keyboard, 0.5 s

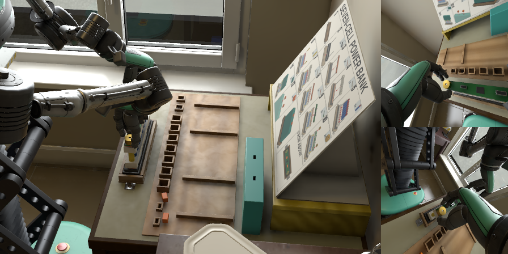R -133 792 984, -1 100 2, -49 -2 87, 32, tips 15 23 124, 23 71 125, 6 71 126, -10 40 66, -21 39 59. L -117 791 1157, 1 100 -1, -87 1 -50, 32, tips 15 -23 124, 24 -70 126, 6 -71 125, -10 -40 66, -21 -39 59. Base. Camera 1714, 0 61 79, 100 0 0

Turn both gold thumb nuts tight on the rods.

R> q16 L> f1 w1 q16 j1
